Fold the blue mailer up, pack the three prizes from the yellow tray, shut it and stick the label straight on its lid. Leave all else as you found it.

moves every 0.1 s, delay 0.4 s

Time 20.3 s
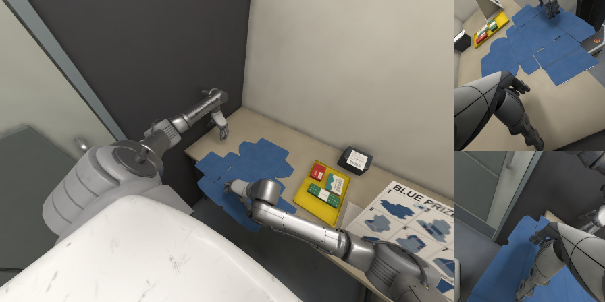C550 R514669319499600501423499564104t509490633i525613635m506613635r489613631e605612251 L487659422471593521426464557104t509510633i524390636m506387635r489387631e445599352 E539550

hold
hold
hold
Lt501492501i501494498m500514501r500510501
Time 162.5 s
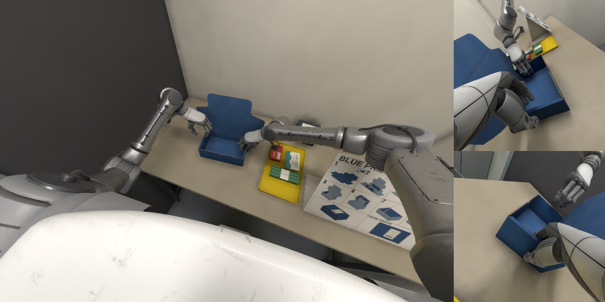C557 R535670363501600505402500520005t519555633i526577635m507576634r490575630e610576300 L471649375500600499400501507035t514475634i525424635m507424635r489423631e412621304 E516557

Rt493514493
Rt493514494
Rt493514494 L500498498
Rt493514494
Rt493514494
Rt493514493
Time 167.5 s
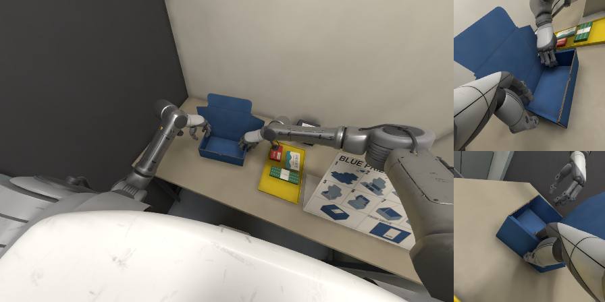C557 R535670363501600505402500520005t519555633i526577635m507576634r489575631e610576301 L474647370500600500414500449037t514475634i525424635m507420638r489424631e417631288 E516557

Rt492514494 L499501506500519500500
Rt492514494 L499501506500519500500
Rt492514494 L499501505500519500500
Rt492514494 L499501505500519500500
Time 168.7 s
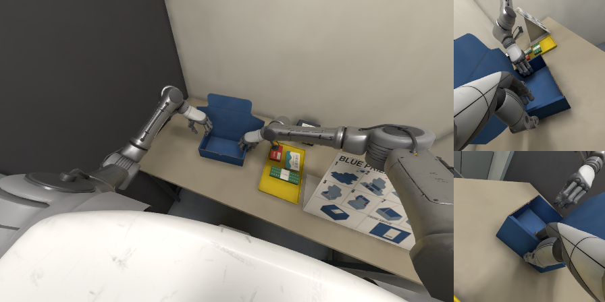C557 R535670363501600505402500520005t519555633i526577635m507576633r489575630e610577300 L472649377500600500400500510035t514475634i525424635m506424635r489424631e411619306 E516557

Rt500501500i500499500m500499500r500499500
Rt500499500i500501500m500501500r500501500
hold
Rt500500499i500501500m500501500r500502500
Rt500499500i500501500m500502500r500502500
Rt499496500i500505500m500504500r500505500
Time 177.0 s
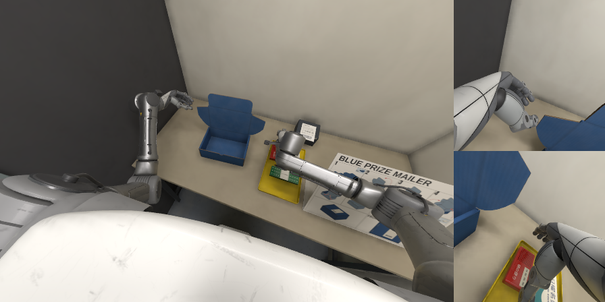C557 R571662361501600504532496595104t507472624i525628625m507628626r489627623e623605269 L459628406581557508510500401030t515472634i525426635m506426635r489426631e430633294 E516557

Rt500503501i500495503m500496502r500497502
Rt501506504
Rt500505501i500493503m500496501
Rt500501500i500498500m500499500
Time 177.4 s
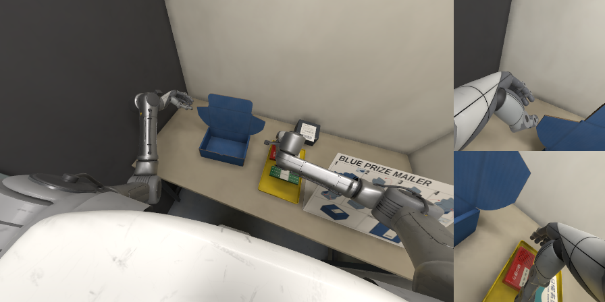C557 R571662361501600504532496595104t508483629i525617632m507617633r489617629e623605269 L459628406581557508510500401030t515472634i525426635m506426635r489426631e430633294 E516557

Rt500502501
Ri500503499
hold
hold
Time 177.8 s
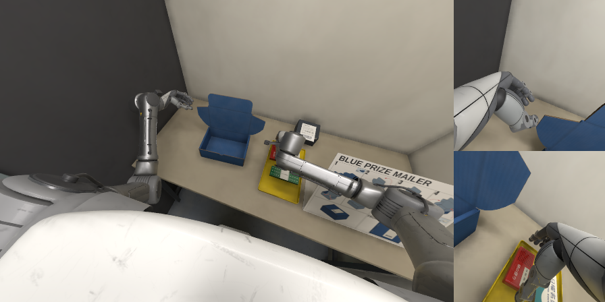C557 R571662361501600504532496595104t509488631i525611635m506613635r489615631e623605269 L459628406581557508510500401030t515472634i525426635m506426635r489426631e430633294 E516557

hold
hold
hold
hold
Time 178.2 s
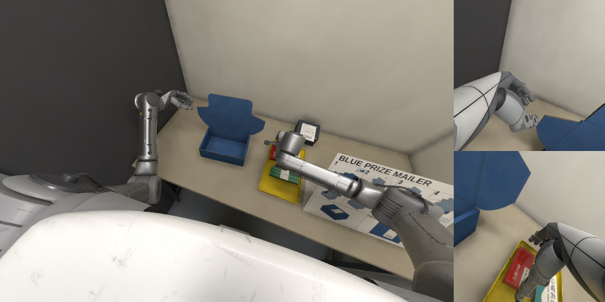C557 R571662361501600504532496595104t509489633i525613635m506613635r489615631e623605269 L459628406581557508510500401030t515472634i525426635m506426635r489426631e430633294 E516557

hold
R500504499
R500512499
R500517499
R500517499500501500500
R500515499
R500514499
R500510499
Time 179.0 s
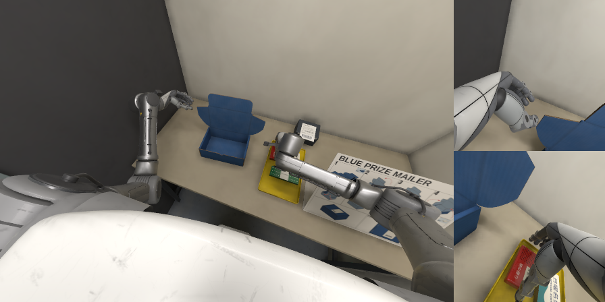C557 R571666361501600504532496595104t509489633i525613635m506613635r489615631e622607268 L459628406581558508510500401030t515472634i525426635m506426635r489426631e430633294 E516557

R500505499
hold
R501499499
hold
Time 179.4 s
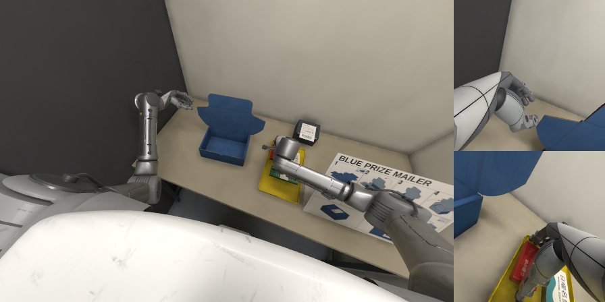C557 R570672361501600504532496595104t509489633i525613634m506613635r489615631e619610268 L459628406581558508510500401030t515472634i525426635m506426635r489426631e430633294 E516557

hold
Rt501504501i500496501m500497501r500495500
Rt501506501i500494501m500496501r500494500
Ri500498501
Rt500501500i500504499m500495500r500495500
Rr500494500
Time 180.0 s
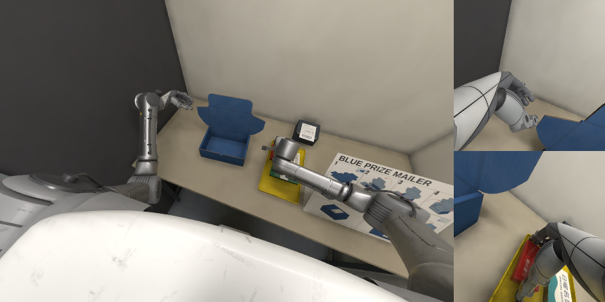C557 R570672361501600504533496594104t509490633i525612635m506613635r489614631e619610267 L459628406581557508510500401030t515472634i525426635m506426635r489426631e430633294 E516557

Rm500495500r500494500
Rm500495500r500500501
Rm500495500
Rt500506502i500498501m501500500r500498500
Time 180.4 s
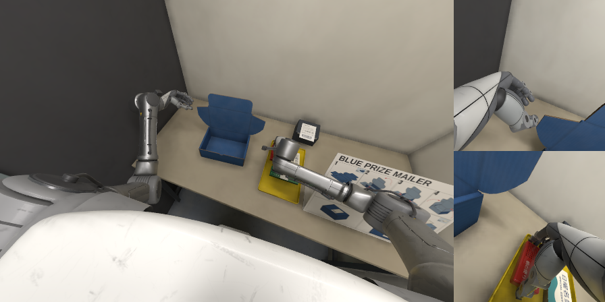C557 R571672361501600504533496594102t509492633i525611635m506607635r489607631e619610267 L459628406581557508510500401030t515472634i525426635m506426635r489426631e430633294 E516557

Rt501513502i500495501m500498500r500499500
Rt501518503i500493502m500497500r500499500
Rt500518502i500494501m500494500r500497501
Rt500515502i500494502m500491501
Rt500514502
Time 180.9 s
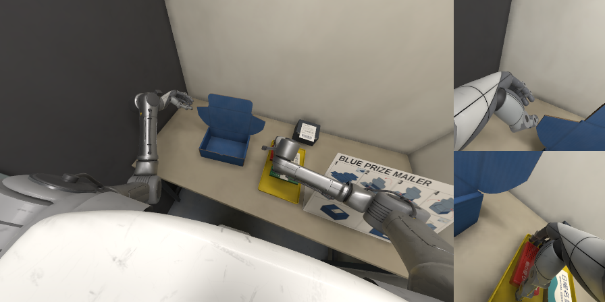C557 R570672361501600504533496594100t509492633i525610636m507606635r489606631e619610267 L459628406581557508510500401030t515472634i525426635m506426635r489426631e430633294 E516557

Rt499514502
Rt499514502m500492500
Rt499515502
R500492499t499516502r500497500e502494505
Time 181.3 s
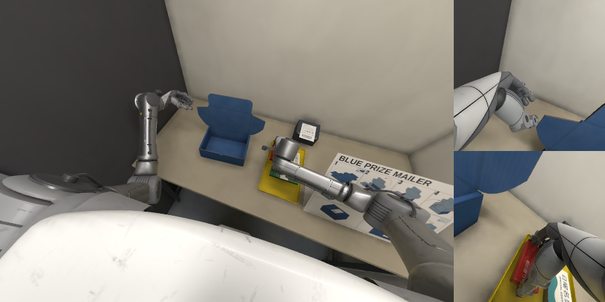C557 R571672361501600504533496594097t509495634i525609636m507607636r489608631e619610267 L459628406581557508510500401030t515472634i525426635m506426635r489426631e430633294 E516557

R500480499t499516502
R498470497500497500500t499516502
R493468493500493500500t499516502r500496501
R486470488500486500500t499515502
R478472482500479500500t499515502e517481502 L500498499500499500500
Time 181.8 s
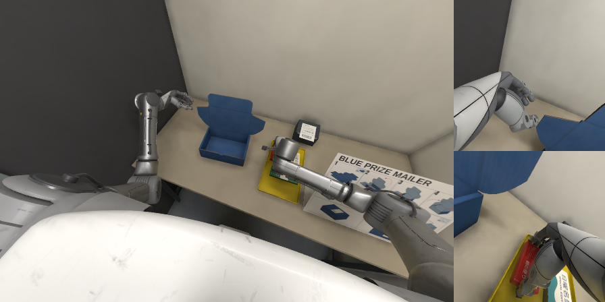C557 R571670361501600504533496594097t509494634i525608636m507606636r489607631e620608268 L459628406581557508510500401030t515472634i525426635m506426635r489426631e430633294 E516557

R473473478500473500500t499515502i500496501r500497500e519477502
R471473476499470500500t499515502e518475503
R469473476499469500500t499515502e515474506
R467475478499469500500t499515502r501496501e512473511
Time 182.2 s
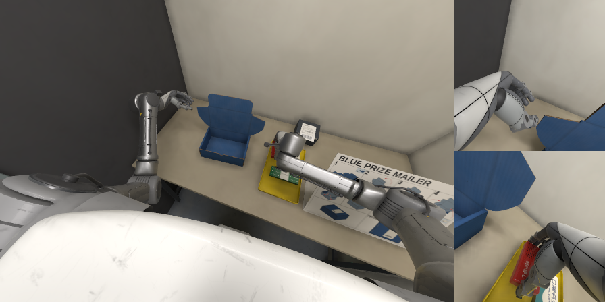C557 R566658358501600505519495598097t509494634i525608636m507606636r489607632e626603268 L459628406581557508510500401030t515472634i525426635m506426635r489426631e430633294 E516557

R464478483500470501500t499516502e506473517
R461483490500470501500t499516502
R459489499499470501500t499516502r500497500 L500499499
R456495508499471501500t499516502i499496501
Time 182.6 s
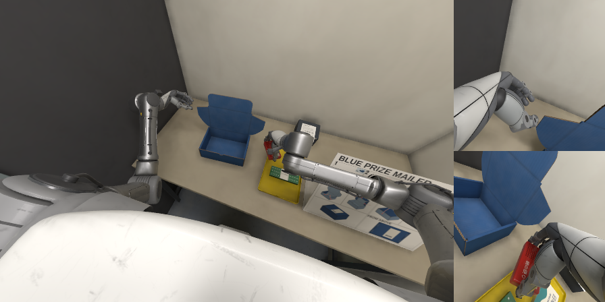C557 R554648349500600504478496598097t509494634i525608636m507606636r489607631e632593270 L459628406581557509511500401030t515472634i525426635m506426635r489426631e430633294 E516557

R451501517500472501500t499515502
R446506525500471501500t499515502r500496501
R442509531500471500500t499515502
R443510532500472500500t499516502
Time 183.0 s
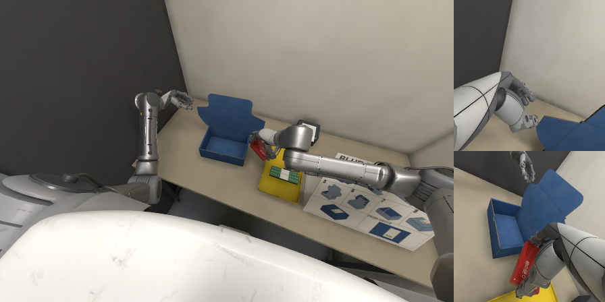C557 R538642346498600503440496580097t509494634i525607636m507606636r489607631e629583282 L459627406581558509511500401030t515472634i525426635m506426635r489426631e431633295 E516557

R449509528500475501500t499516502r500497500
R461506522501480501500t498515502i500496501
R475502514501487501500t498515502e461488519
R489499506t498515502r500496501e482496507
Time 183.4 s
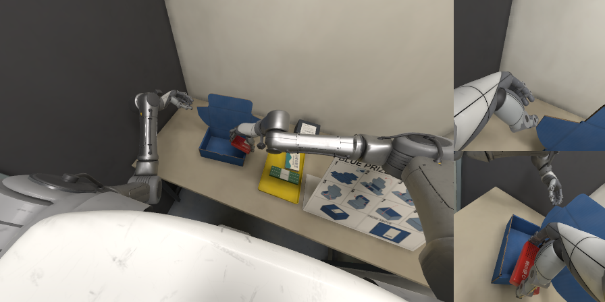C557 R516646357497600501413497550097t509494634i525607636m507606636r489607632e610572302 L459628406581558509511500401030t515472634i525426635m506426635r489426631e431633294 E516557

R498498501t498515502e492500503
Rt498515502i500497501e498501500
Rt498516502r500497500
Rt498516502
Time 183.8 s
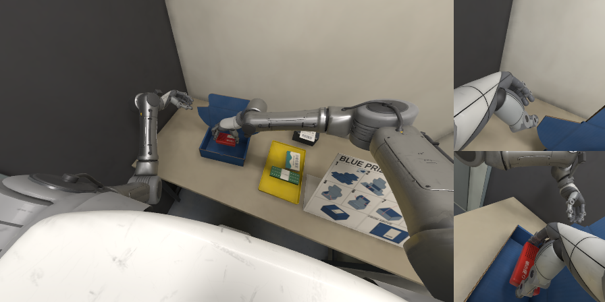C557 R503649365496600500404496527096t509494634i524607637m507606636r489607631e595565311 L459628405581557509511500401030t515472634i525426635m506426635r489426631e431633294 E516557

Rt498515502
R500506498t498515502r500496501
R500520498t498515502
R500535498t498515502
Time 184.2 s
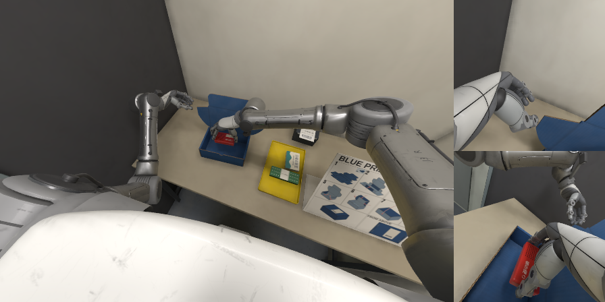C557 R502649365496600500404496527096t509494634i524607637m507606636r489607632e594565311 L459628406581557509511500401030t515472634i525426635m506426635r489426631e431633294 E516557

R501544498t498515502r500497500
R501543498t498515502e485529495
R501535498t498515502e486523496
R500522498t498515502r500496501e490515496
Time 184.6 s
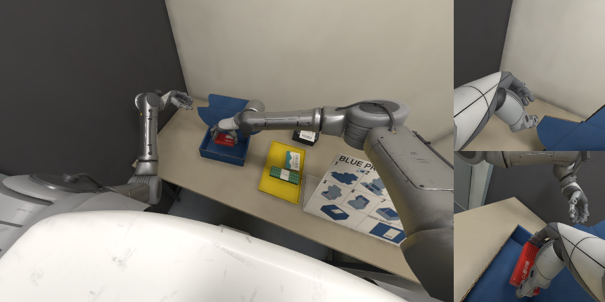C557 R502654365496600500404496527097t509494634i524607637m507606636r489607632e592571311 L459628406581557509511500401030t515472634i525426635m506426635r489426631e431633294 E516557

Rt497515502
R501501498501500500500t497515502
Rt497515502r500497500
Rt497515502
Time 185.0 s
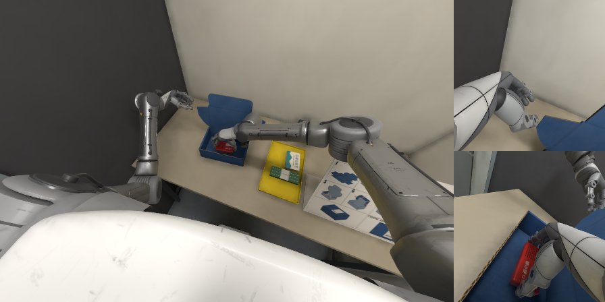C557 R502670365496600500404496527097t509494634i524607637m507606636r489607631e587580309 L459627405581557509511500401030t515472634i525426635m506426635r489426631e431633294 E516557

Rt497515502
Rt497515502
Rt498507501i500498500m500496500r500498500
Rt500499500i500499500m500499500r500500501
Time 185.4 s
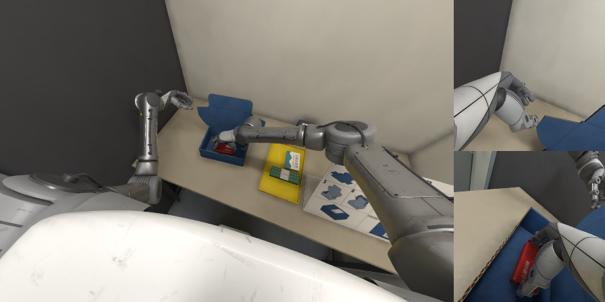C557 R502672365495600501404495527097t509494634i525608636m507606635r489607631e587581308 L459628406581557509511500401030t515472634i525426635m506426635r489426631e431633294 E516557

Ri500501500m500501500r500501500
R500499498
Rt500500501i500502499m500501500r500501500
Rt500499500m500501500r500502500
Rt499496498i500505497m500505500r500505500
Rt499494498i500507497m500508499r500507498
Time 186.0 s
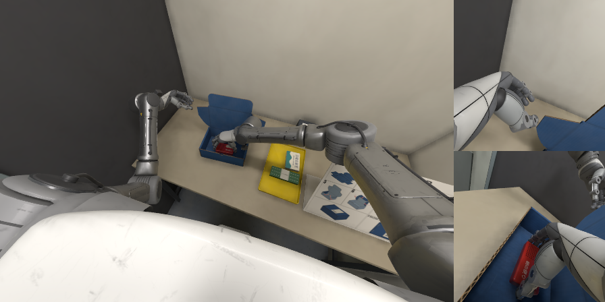C557 R502672365496600501404496527100t509492633i525609636m507607635r489608632e587581308 L459628406581557509511500401030t515472634i525426635m506426635r489426631e431633294 E516557

Rt500496498r500506498
hold
Rm500501499
Ri500499500
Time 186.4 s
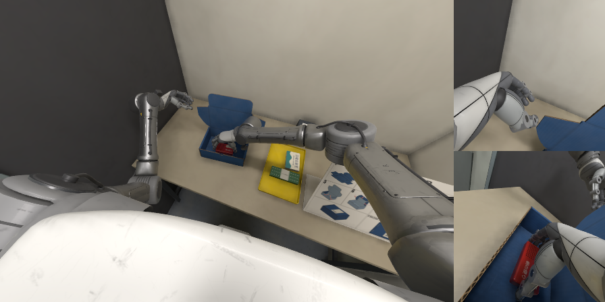C557 R502672365496600501404496527104t509490633i525611634m507611635r489611632e587581309 L459628406581557509511500401030t515472634i525426635m506426635r489426631e431633294 E516557

hold
hold
R501485499t500501501i500502500
R501470499t500502500i500503499
R500458499t500507501i500499500m500498500
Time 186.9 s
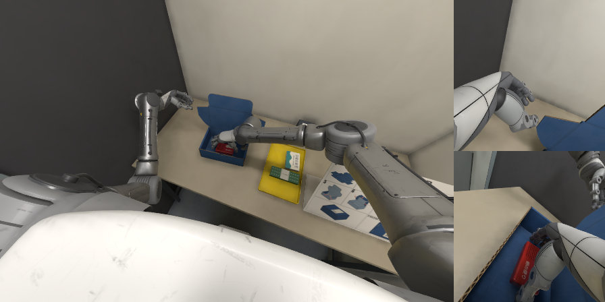C557 R502672365496600501404496527104t508486631i525615633m507616634r489616630e587581309 L459628406581557509511500401030t515472634i525426635m506426635r489426631e431633294 E516557

R501456498t500501500i500499500m500501500e512470506
R503461497500501500500t500503501i500498501m500499500
R507470496500503500500t499506502i500496502m500498501
R513480494499507500500t500513502i500493502m500496500
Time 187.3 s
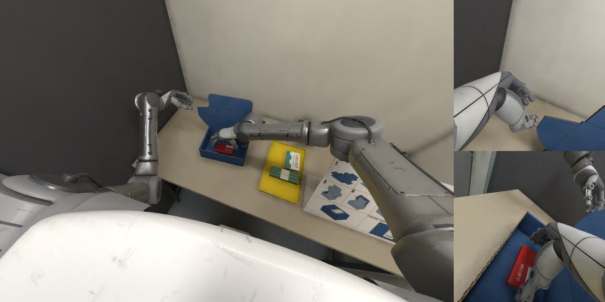C557 R502662365496600501404496527104t509489632i525617632m507615634r489616630e591575310 L459628406581557509511500401030t515472634i525426635m506426635r489426631e431633294 E516557

R520487492499511500500t499509502i500495502
R531493488499516500500t499491498i500503499m500502500
R541497484500521500500
R549498481500525500500
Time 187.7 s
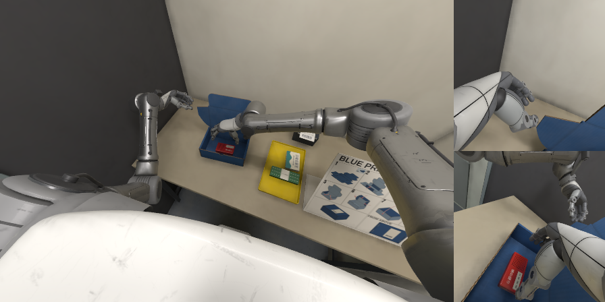C557 R505650364496600501405496532100t510496634i525612634m507613634r489616630e597566310 L459628406581557509511500401030t515472634i525426635m506426635r489426631e431633294 E516557

R552499480500528500500
R550501480500529500500
R546504480499529500500
R542506480499528500500
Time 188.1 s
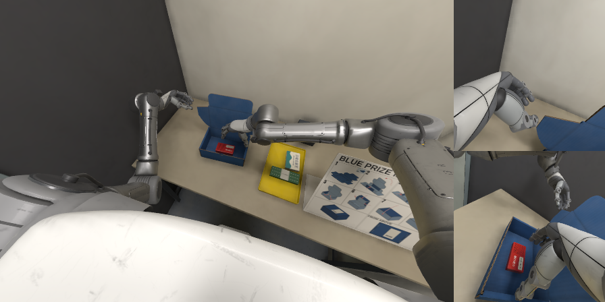C557 R520647359497600502418496557104t509488632i525614633m507615634r489616630e614573299 L459628406581557509511500401030t515472634i525426635m506426635r489426631e431633294 E516557

R538509480499528499500
R534511479500528499500
R532513478500529499500
R529514478499529499500e502525472
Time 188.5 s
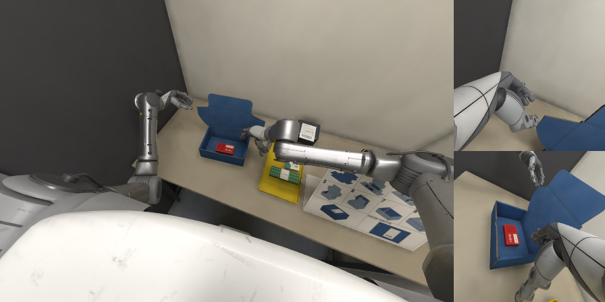C557 R539648352497600502447496585104t508487632i525615633m507615634r489616630e628587281 L458628406581557509511500401030t515472634i525426635m506426635r489426631e431633294 E516557

R528515478499529499500e499523476
R527516479499529499500
R527516479499528499500
R524514480499526499500
